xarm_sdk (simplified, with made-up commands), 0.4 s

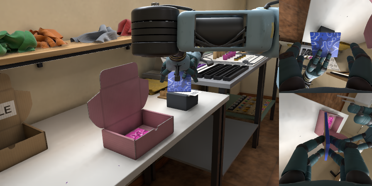R 499 -72 186, 12 79 -60, -33 60 73, 1, tips 19 -7 131, 19 10 131, -19 9 131, -19 -8 131. L 471 -7 203, 32 -63 -71, 89 46 0, 112, tips 18 65 131, 19 -65 131, -19 -65 131, -19 65 131. Base. Camera 10 807 428, 60 -74 -30, -79 -62 -5
right.set_servo_cartesian([498.6, -71.6, 186.5, 129.2, 19.3, -173.4])
right.set_gripper_position(10)
right.move_thumb(18.7, -7.2, 130.7)
right.move_index(18.6, 10.3, 130.6)
right.move_middle(-18.6, 9.4, 131.2)
right.move_ring(-18.6, -8.2, 130.7)
left.set_servo_cartesian([470.6, -7.3, 203.3, -179.6, 45.1, 117.6])
left.set_gripper_position(850)
left.move_thumb(18.1, 64.9, 131.3)
left.move_index(18.6, -64.8, 131.2)
left.move_middle(-18.6, -64.7, 131.5)
left.move_ring(-18.6, 64.7, 130.9)
base.move(0.0, 0.0, 0.0)

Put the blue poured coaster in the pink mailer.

right.set_servo_cartesian([498.8, -72.2, 186.2, 129.2, 19.3, -173.4])
right.set_gripper_position(0)
right.move_thumb(18.7, 5.1, 125.1)
right.move_index(18.6, -8.1, 121.6)
right.move_middle(-18.6, -10.9, 120.8)
right.move_ring(-18.6, 10.3, 121.1)
left.set_servo_cartesian([486.5, -40.6, 167.3, -180.2, 44.9, 117.2])
left.move_thumb(18.2, 65.6, 131.3)
left.move_index(18.6, -64.6, 131.3)
left.move_middle(-18.6, -65.0, 131.5)
left.move_ring(-18.6, 65.0, 131.0)
base.move(0.0, 0.1, 0.0)
